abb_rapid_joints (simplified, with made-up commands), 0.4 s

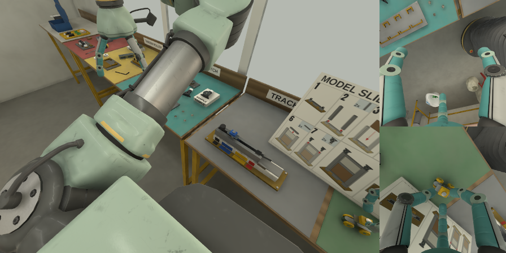R joints 96 54 -98 114 -121 103 111, 450 -271 878, 0 0 -100, -11 99 0, 33, tips 0 -24 147, 21 13 147, -21 12 147. L joints 112 -6 72 104 16 130 118, 340 470 1102, 0 0 -100, 0 -100 0, 142, tips 0 82 147, 71 -41 147, -71 -41 147. Torso joints 291. Base. Camera 89 48 1325, 54 41 -73, 61 -80 0
T_ROB_R: MoveAbsJ [95.8,54.1,-97.6,113.7,-120.6,103.3,110.8], v10, fine, tool0;
T_ROB_R: g_MoveTo 33.1;
T_ROB_R: Set_thumb [0.0,-24.4,146.7];
T_ROB_R: Set_index [21.0,12.6,146.6];
T_ROB_R: Set_middle [-21.4,12.4,147.0];
T_ROB_L: MoveAbsJ [112.2,-6.2,71.5,103.9,15.8,130.2,118.3], v10, fine, tool0;
T_ROB_L: g_MoveTo 142.1;
T_ROB_L: Set_thumb [0.0,82.0,146.6];
T_ROB_L: Set_index [71.1,-41.0,146.5];
T_ROB_L: Set_middle [-71.1,-41.0,146.5];
Set_torso [290.7];
Set_base [0.0,0.0,0.0];

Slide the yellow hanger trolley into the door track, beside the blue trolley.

T_ROB_R: MoveAbsJ [93.0,54.1,-97.9,113.8,-122.0,101.1,112.2], v50, fine, tool0;
T_ROB_R: g_MoveTo 33.3;
T_ROB_R: Set_thumb [0.0,-24.5,146.7];
T_ROB_R: Set_index [21.5,12.7,146.7];
T_ROB_R: Set_middle [-20.8,12.2,147.0];
Set_base [0.0,0.1,0.0];
